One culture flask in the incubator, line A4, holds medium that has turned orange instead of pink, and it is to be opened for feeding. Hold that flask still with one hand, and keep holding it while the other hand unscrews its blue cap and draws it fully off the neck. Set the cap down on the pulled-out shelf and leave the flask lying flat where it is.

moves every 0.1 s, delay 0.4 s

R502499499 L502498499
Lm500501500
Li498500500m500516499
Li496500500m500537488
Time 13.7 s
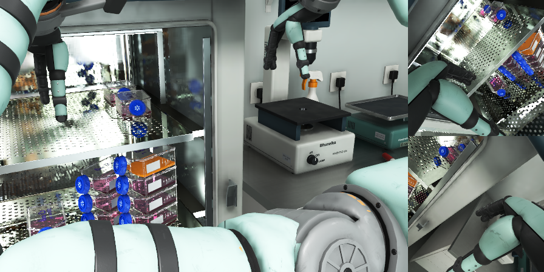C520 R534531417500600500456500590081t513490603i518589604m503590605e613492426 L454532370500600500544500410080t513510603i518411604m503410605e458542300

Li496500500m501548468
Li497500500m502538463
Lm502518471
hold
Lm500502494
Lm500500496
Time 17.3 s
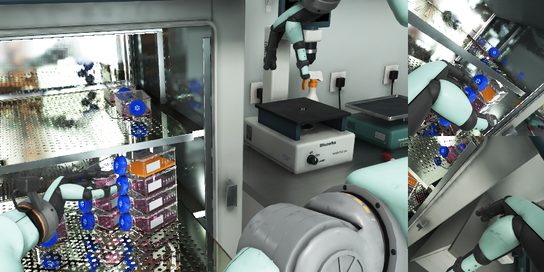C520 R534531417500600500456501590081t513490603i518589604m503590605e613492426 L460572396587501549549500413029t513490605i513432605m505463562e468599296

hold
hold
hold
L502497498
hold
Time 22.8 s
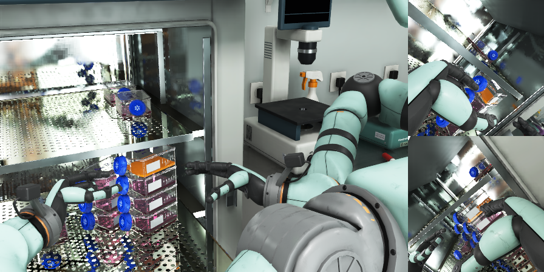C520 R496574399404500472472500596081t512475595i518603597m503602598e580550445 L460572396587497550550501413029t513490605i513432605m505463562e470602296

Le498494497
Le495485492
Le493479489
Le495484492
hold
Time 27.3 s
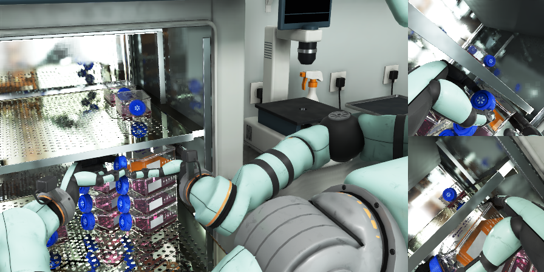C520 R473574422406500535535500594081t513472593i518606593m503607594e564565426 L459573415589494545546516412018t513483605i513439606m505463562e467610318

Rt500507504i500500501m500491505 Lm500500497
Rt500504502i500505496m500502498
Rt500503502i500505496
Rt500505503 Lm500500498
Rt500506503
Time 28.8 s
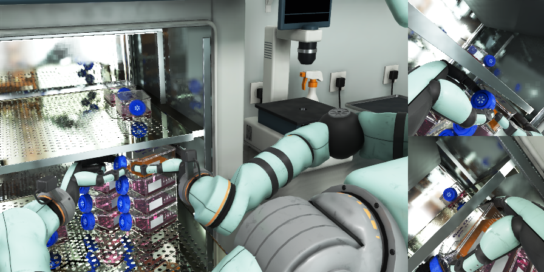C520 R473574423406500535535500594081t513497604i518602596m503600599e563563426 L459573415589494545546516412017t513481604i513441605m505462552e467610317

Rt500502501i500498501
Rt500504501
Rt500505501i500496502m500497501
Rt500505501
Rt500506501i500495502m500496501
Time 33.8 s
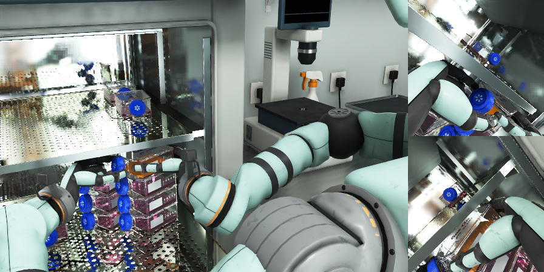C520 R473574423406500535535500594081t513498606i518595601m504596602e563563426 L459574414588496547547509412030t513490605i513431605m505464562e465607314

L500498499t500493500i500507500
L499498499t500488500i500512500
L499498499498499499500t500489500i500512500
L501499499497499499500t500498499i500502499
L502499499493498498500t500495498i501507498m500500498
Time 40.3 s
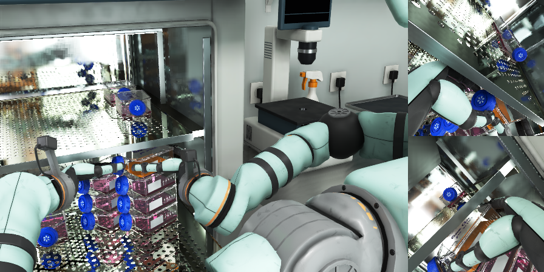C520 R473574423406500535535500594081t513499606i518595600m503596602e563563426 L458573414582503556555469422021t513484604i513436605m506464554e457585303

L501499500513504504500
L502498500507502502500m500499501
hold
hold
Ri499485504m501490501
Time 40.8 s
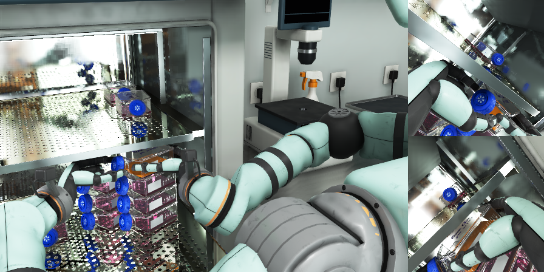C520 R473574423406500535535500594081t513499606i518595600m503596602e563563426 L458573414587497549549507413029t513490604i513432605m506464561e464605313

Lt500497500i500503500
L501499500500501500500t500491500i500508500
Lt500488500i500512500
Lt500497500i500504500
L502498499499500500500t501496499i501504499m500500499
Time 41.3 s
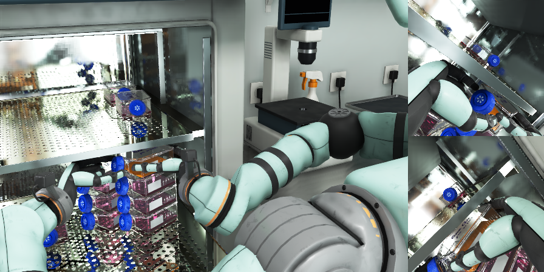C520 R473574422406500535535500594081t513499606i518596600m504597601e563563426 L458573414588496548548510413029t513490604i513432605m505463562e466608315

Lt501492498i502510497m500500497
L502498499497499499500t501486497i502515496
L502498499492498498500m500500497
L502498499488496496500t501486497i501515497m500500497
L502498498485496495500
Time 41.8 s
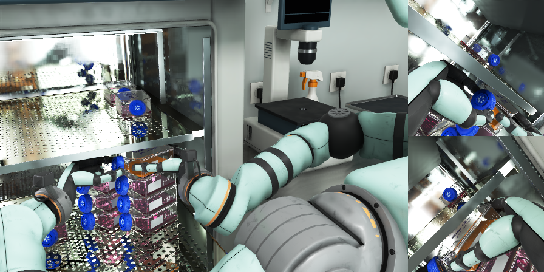C520 R473574423406500535535500594081t513500606i518596600m504597601e563563426 L458573414588496547547510412019t513482604i513438605m506463562e465608315

L502498498485496495500t502486497m500500497
L502498499485496494500
L502498499485496494500
L502498499485497494500m500500498
L502498499485497493500
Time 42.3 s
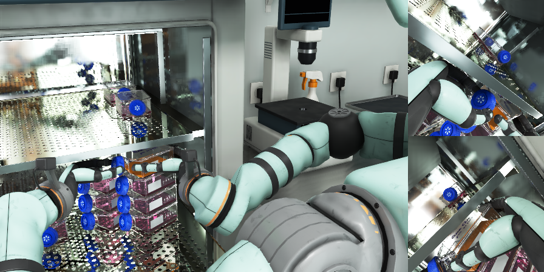C520 R473574422406500535535500594081t513499606i518596600m504597601e563563426 L458573414585500552552489415016t512480604i513440605m506463557e462599309

L502498499486497493500
L502498499487497493500m500499498
L501498499492498496500
L501498499497499499500
hold
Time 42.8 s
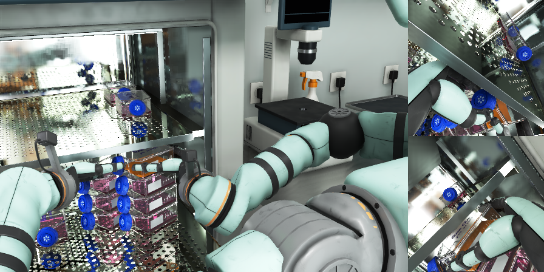C520 R473574422406500535535500594081t513499606i518596600m504597601e563563426 L458573414582504557554460426016t512480604i513440605m506463554e456581302

hold
Lt502489498i501511498
L501498499501501501500t500496499i500504499
L501498500505502503500t500501500i500499500
L501498500509502505500t500501500i500499500
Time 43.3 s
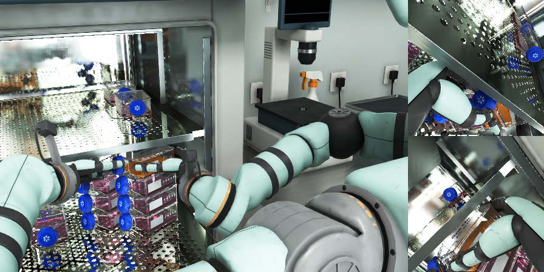C520 R473574422406500535535500594081t513499606i518596600m504597601e563563426 L458573414580506559554450432016t512480604i513440605m506462553e455573301

L501499499513503506500t500502500i500498500
L501499499516504508500t500502500i500498500
L501499500518504509500t500506500i501495500m500500502
L502499501519505508500t500507500i500494500m500501505
L502499501519505507500i500496500
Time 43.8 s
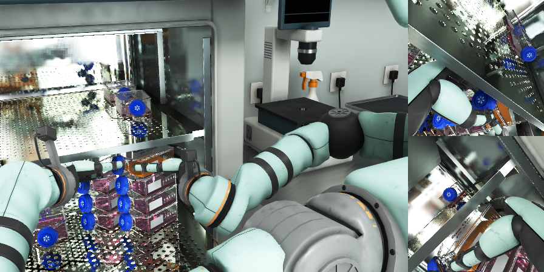C520 R473574423406500535535500594081t513499606i518596600m504597601e563563426 L458573414582505557554460426019t513482604i513438605m506462553e455577302

L502499500518505506500m500500505
L501499500515504505500m500500505
L501498500512503504500
L502498500507502502500m500501503
Rt502531499m499489502
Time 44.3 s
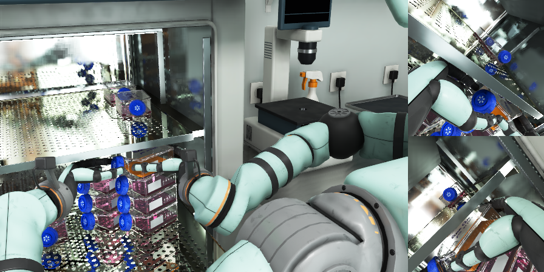C520 R473574423406500535535500594081t513500606i518596600m504597601e563563426 L458573414586499551551492414028t513488604i513432605m506463556e461599309

hold
hold
L502498499t500494500i500506500
Lt500488500i500511500
L502499499499499501500t500488500i500512500
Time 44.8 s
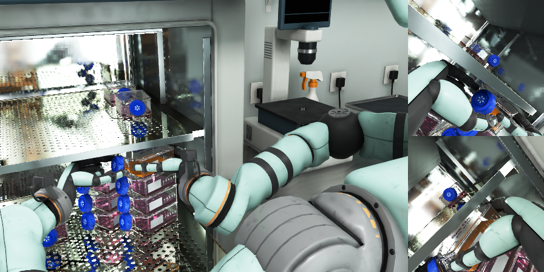C520 R473574423406500535535500594081t513500606i517596600m503597601e563563426 L458573414588495547547511412029t513490604i513432605m506464562e466608316

Lt500497500i500503500
L502498499499500500500t501496499i501506498m500500499
Rt500530500i500484505 L502498499497499499500t501490497i502512496m500500497
L502498499492498497500t501487497i502515496
L502498499488496496500t501485497i501516496m500500497
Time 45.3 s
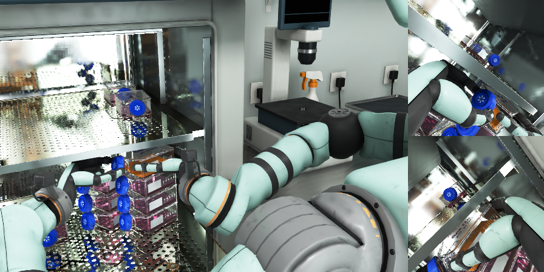C520 R473574422406500535535500594081t513500606i517596600m503597601e563563426 L458574414588496547547510413017t513481605i513439606m506464562e465608315

L502498498486496495500i501516496m500500497
L502498498485496494500
L502498499484496494500m500500497
L502498499485496494500
L502498499485497494500
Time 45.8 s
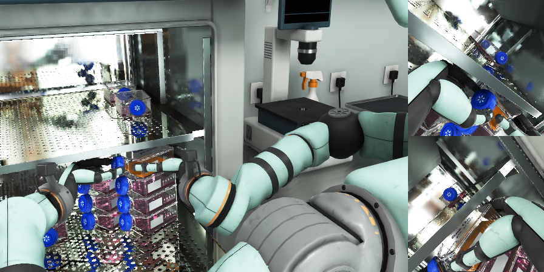C520 R473574422406500535535500594081t513499606i517596600m503597601e563563426 L458573414586498551551499414016t512480604i513440605m506464559e463603311

L502498499485497493500m500500498
L502498499486496493500
L502498499487496493500
L502498499492498496500
Lm500499499
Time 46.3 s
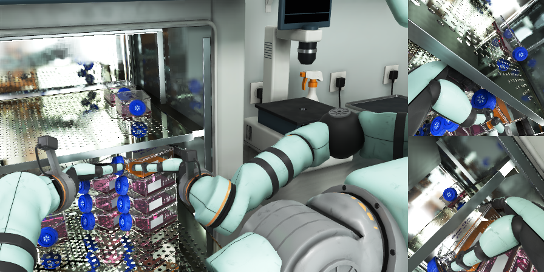C520 R473574422406500535535500594081t512499606i517596600m503597601e563563426 L458573414582504557554466423016t512480604i513440605m506464555e457585303

hold
Rt501531499i500485504m501489502 L501498499500500500500
Lt501489497i501512497
Lt500496499i500504499
L501498499501501501500t500501500i500499500
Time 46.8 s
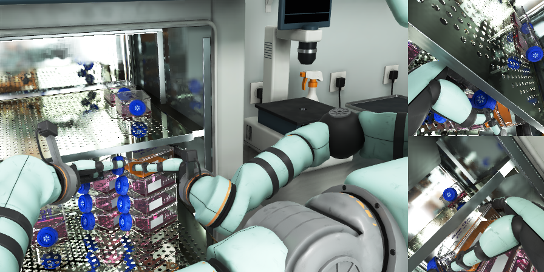C520 R473574422406500534534500594081t513499606i517596600m503597601e563563426 L458573414580506559554450432016t512480604i513440605m506463553e455573301

L501498500505502503500t500501500i500499500
L501498500509502505500t500502500i500498500
L501499499513503507500t500502500i500498500
L501499499516504508500t500507500i500495500m500501502
L501499500518504508500t500507500i500494500m500501505
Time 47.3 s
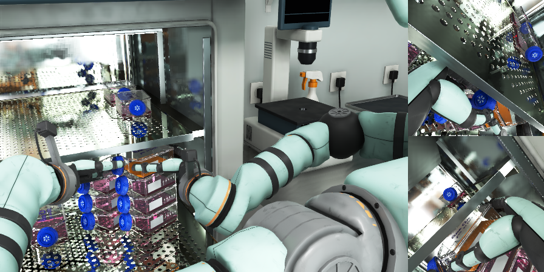C520 R473574422406500535535500594081t513500606i518596600m503597601e563563426 L458573414581506559554452431018t512482604i513438605m506463553e455573301

L502499501518504508500i500496500m500501506
L502499501518505507500m500500505
L502498500518505507500m500500505
L501499500516504506500
L501499500513504504500
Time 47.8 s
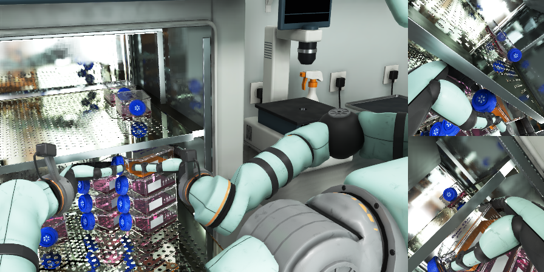C520 R473574423406500535535500594081t513500606i518596600m503597601e563563426 L458573414584502554554481418027t512488604i512433605m506464556e459591305

L502498500507502502500
hold
hold
hold
Lt500494500i500506500
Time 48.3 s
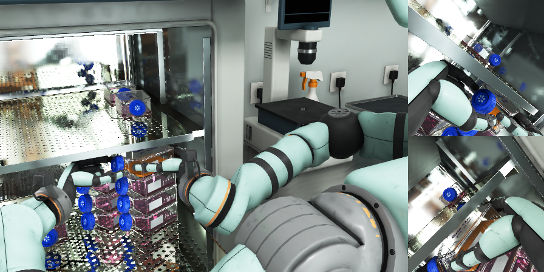C520 R473574423406500535535500594081t513500606i518596600m503597601e563563426 L458574414588496547548509412029t512490604i512432605m506464562e465607315

L502499499500500499500t500488500i500511500
L502499499499500499500t500488500i500512500
Lt501497500i501503500
L502498499499500500500t501495499i501507499m500500498
L502498499497500499500t501489497i502513497m500500497
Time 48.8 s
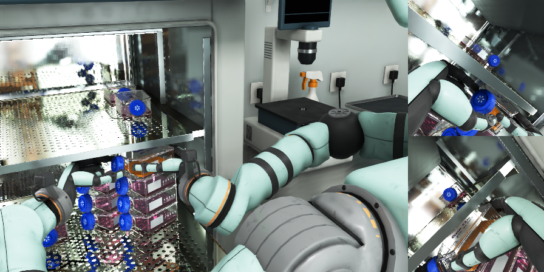C520 R473574423406500535535500594081t513500606i518596600m503597601e563563426 L458573414588496547547511413025t512487604i512435605m506464562e466608316

L502498499492498497500t501487496i502514496
L502498499488496496500t501485496i502518495m500500497
L502498498485496495500m500500497
L502498498485496495500t502485497
L502498499485496495500m500500497
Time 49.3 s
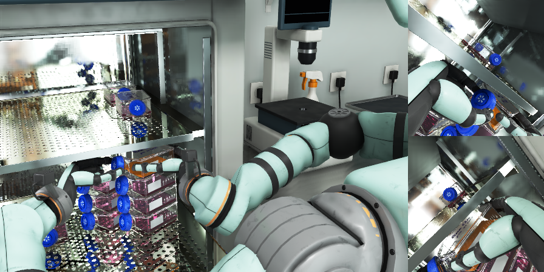C520 R473574422406500535535500594081t513500606i518596600m503597601e563563426 L458574414588496548548506412016t512480604i513439605m506464560e465607315

L502498499485497494500t503485496
L501498499485497493500
L501498499485497493500i502516496m500500498
L502497498486496493500
L502498498487497493500
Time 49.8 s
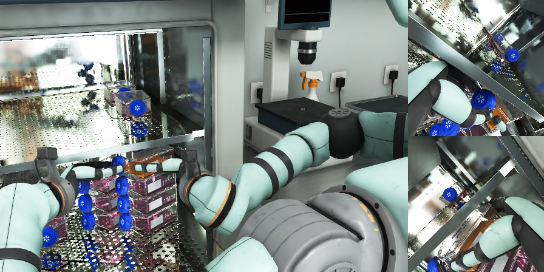C520 R473574422406500535535500594081t513500606i518596600m503597601e563563426 L458573414584502555554477419015t512480604i513440605m506464556e459593306

L502498499492498496500
L501498499497499499500m500499499
L501498499
hold
Lt501489497i501513497
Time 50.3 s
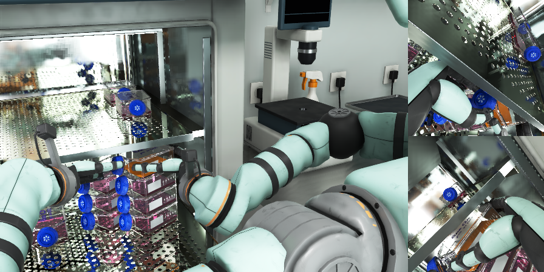C520 R473574422406500535535500594081t513500606i518596600m504597601e563563426 L458573414581505559553451431015t513480604i513440605m506464554e455575301

L501498500t500496499i500504499
L500498500501501501500t500501500i500499500
L500498499505502503500t500501500i500498500
L501498499509502505500t500501500i500498500
L501498500513503506500t500502500i500498500
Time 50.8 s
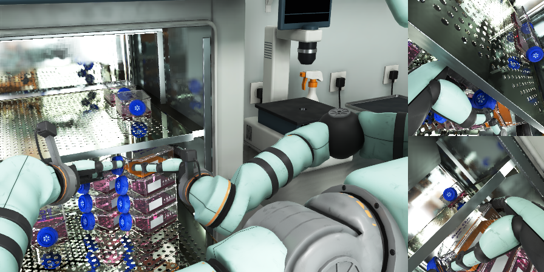C520 R473574422406500535535500594081t513500606i518596600m504597601e563563426 L458573414580506559554450432016t513480604i513440605m506463553e455573301

L501499500516504508500t500507500i500495500m500501502
L502499500518504509500t500507500i500495500m500501505
L502499500519504508500m500501506
L502499500518505507500m500501506
L502499500518505506500m500500505
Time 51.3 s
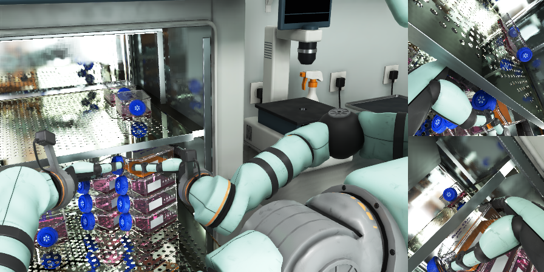C520 R473574423406500535535500594081t513500606i518596600m504597601e563563426 L458573414583503556554466423020t513483604i513437605m506463553e456582303

L501499500516504505500
L501499501512503504500
L502498500507502502500
hold
hold
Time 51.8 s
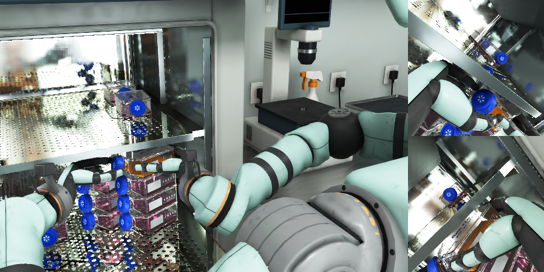C520 R473574423406500535535500594081t513500606i518596600m504597601e563563426 L458574414587497549549501413028t513489604i513432605m506464561e463603311

hold
L502498499500500501500t500494500i500506500
L502498499499500501500t500488500i500511500
Lt500488500i500512500
L502498499499500500500t500497500i500503500
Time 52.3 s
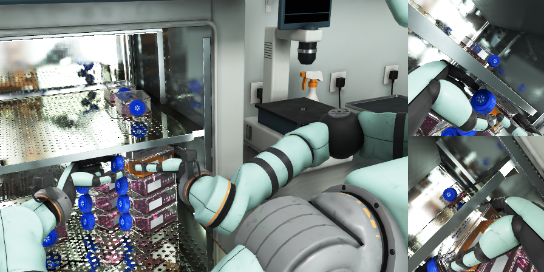C520 R473574423406500535535500594081t513500606i518596600m504597601e563563426 L458573414588495547547510412028t513489604i513432605m506464562e466608316

L502498499499500500500t501495499i501507498m500500498
L502498500497499499500t501489497i501513496m500500497
L502498499492498498500t501487497i501514496
L502498499488496496500t502485496i502516496m500500497
L502498499486496495500m500500497
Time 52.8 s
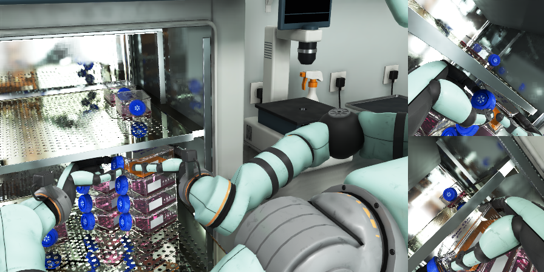C520 R473574422406500535535500594081t513500606i518596600m504597601e563563426 L458573414588496547547509412017t512482604i513438606m506464562e465608315

L502498498485496495500
L502498499484496494500m500500497
L502497499485496494500
L502498499485496494500
L502498499485497493500m500499498
